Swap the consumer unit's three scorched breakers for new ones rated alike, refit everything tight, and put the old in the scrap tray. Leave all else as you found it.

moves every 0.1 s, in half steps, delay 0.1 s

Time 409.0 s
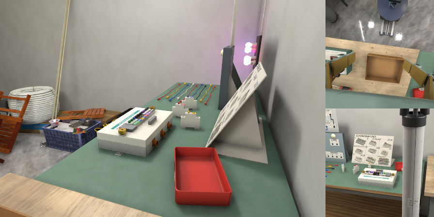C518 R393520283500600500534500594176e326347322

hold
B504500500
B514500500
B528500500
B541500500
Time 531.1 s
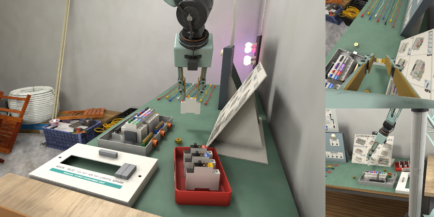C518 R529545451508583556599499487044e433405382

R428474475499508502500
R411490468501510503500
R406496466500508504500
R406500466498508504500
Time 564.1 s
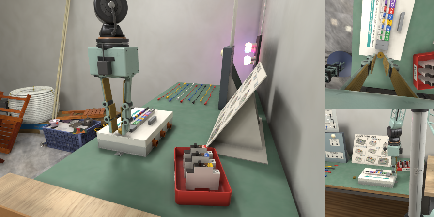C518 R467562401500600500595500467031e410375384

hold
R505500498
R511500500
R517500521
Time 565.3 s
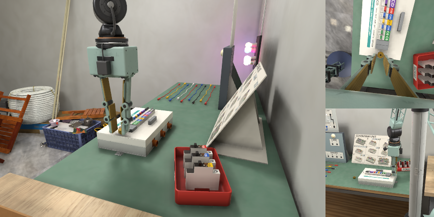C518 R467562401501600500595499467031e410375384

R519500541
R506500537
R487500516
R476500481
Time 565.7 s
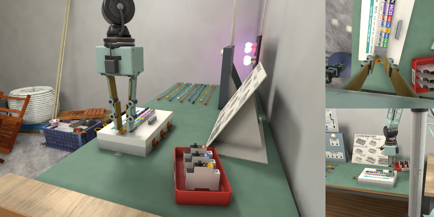C518 R469562408500600500595500467031e410377387

R481500459
R494500463
R513500486
R523500518
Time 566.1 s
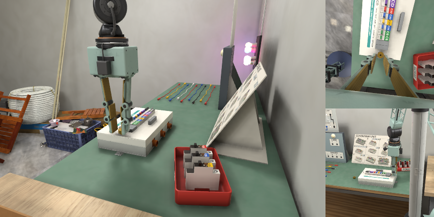C518 R467562401501600501595499467031e410375384

R518500538
R506500537
R488502517
R477500482
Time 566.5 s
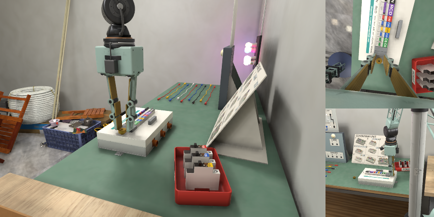C518 R469562408500600500595500467031e410377387

R481500459
R494500463
R511500485
R523500518
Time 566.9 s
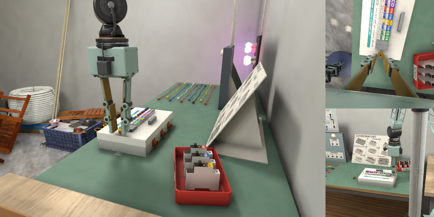C518 R467562401501600501595499467031e410375384

R518500538
R506500537
R487500516
R477500482
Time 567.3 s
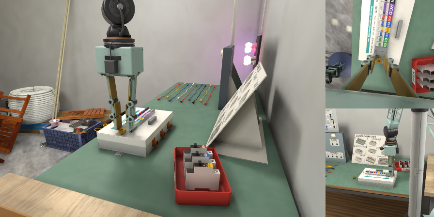C518 R469562408500600500595500467031e410377387

R481500459
R494500463
R511500485
R523500518
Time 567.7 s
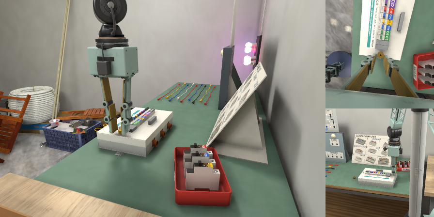C518 R467562401501600500595499467031e410375384

R517500540
R506500537
R487500516
R477500482
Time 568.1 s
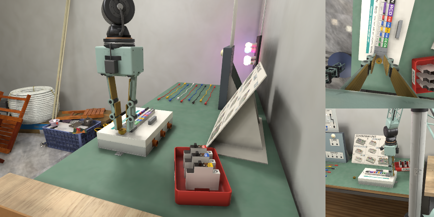C518 R469562408500600500595500467031e410377388

R481500459
R492500462
R512500483
R523500518
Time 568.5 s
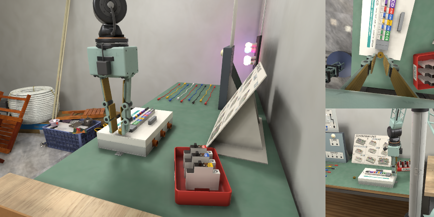C518 R467562401501600501595499467031e410375384

R519500541
R504500537
R487500514
R477500482
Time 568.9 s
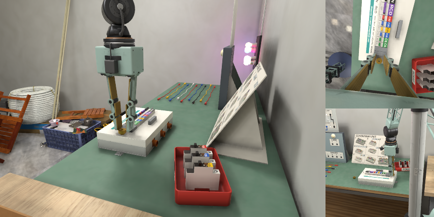C518 R469562408500600500595500467031e410377388

R481500459
R494500463
R512500483
R523500517
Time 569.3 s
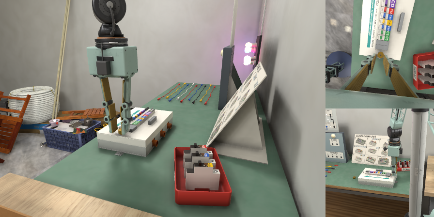C518 R467562401501600501595499467031e409375384

R518500538
R506500537
R488500519
R477500483
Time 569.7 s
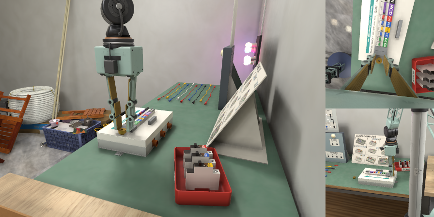C518 R469562408500600500595500467031e410377387

R480500461
R486500461
R498500480
hold
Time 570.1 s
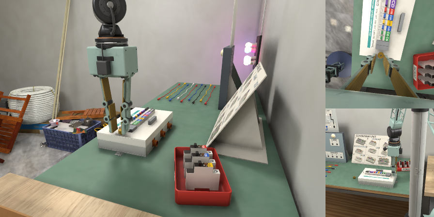C518 R466562401501600501595499468031e409375384

hold
hold
R503502503500488500500
R504504506500478500500
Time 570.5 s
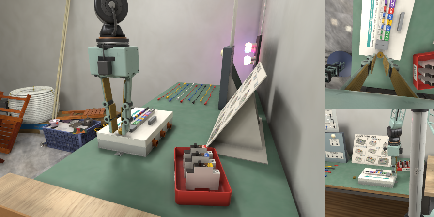C518 R467562402500600500595500469031e410375384

R504506506500476500500
R502504505500478500500
R503502503500486500500
R501502503
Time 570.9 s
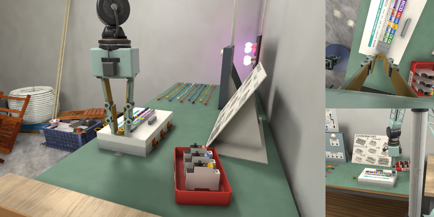C518 R468563403500600500599500485031e410377385

hold
R500500500500500500483
hold
hold
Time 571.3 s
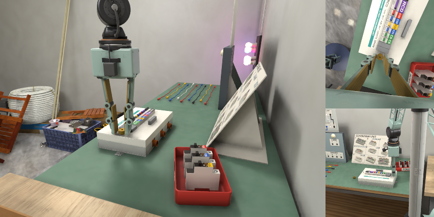C518 R468563403500600500599500486027e411377385

hold
hold
hold
hold
R498500499500508500500
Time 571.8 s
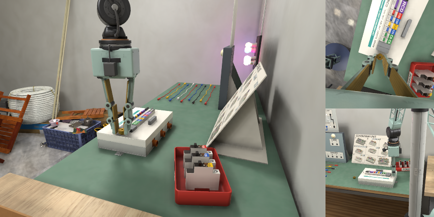C518 R468563403500600500599500486024e411377385

R498500499500516500500
R497500501500526500500
R497500501500536500500
R497500501500538500500
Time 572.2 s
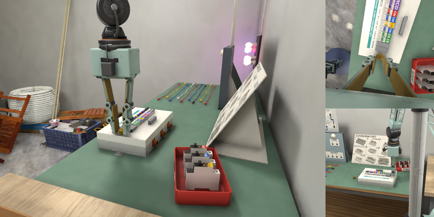C518 R467563403501600500596500472025e411377385

R497500501500536500500
R497500501500528500500
R500500500499520502500
R500500500
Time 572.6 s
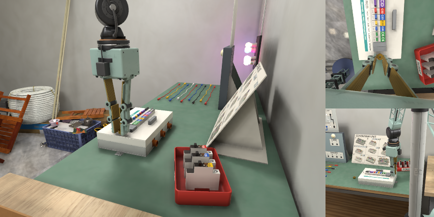C518 R467563403501600500586499449023e410376385

R500500500500502500510
R500500500501500498508
hold
hold
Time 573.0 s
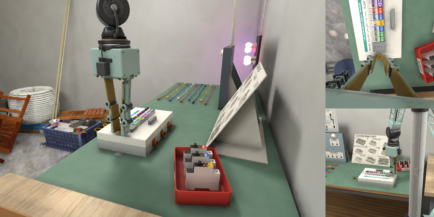C518 R467563403500600500585500447033e410377385

hold
hold
R500486500
R501472503500498500507
R504460515500488500500
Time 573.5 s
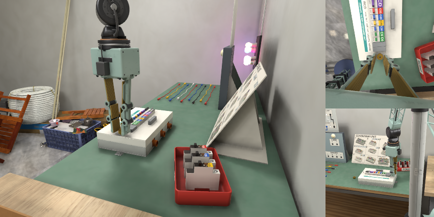C518 R467562403500600500585499447031e410376385

R510460533500476500500
R516474553499460502500
R522492566499448502500
R526502572500442500500
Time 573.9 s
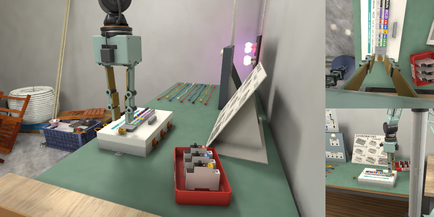C518 R469554410501600500593499464038e406373388

R526502572500442500500
R525500574503442499500
R525502574503442499500
R523502573503442499500
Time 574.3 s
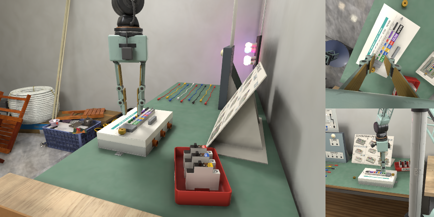C518 R475555426500600499600500508038e407378397

R525502574503444499500
R526502572503444499500
R526502572503442499500
R525502574503442499500
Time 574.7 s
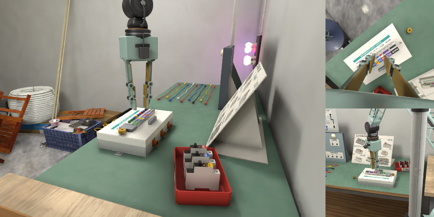C518 R480555442499600499586501550038e409384406

R523502573501444498500
R525500574503442497500
R525500574503442497500
R524502571503442499500
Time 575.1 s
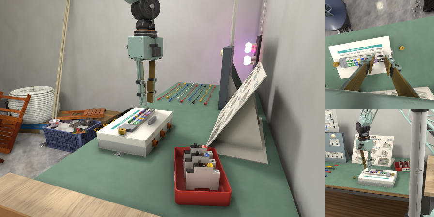C518 R485555459499600499556501583038e410391415

R523502573503444499500
R526502572503444499500
R526504572503444497500
R522520564503448497500
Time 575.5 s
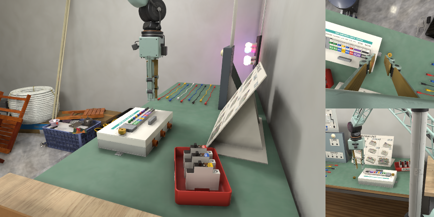C518 R490555475499600499514501599038e412400424

R516538553503458499500
R512562533503476499500
R505576513502490496500
R501562498
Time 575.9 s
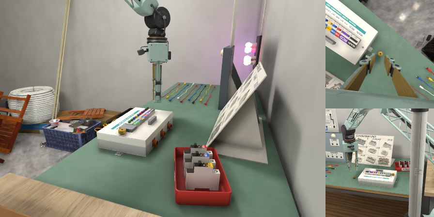C518 R494563487499600499483501598038e415412432

R499536497
R499516497503502499500
R501508498
hold
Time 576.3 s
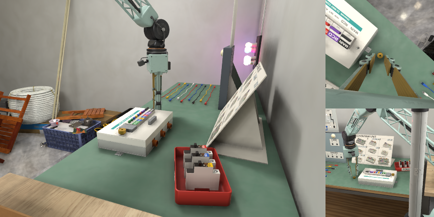C518 R494572487500600500482500598038e417417433

hold
hold
R499506502500494500495
R501512503500486500500
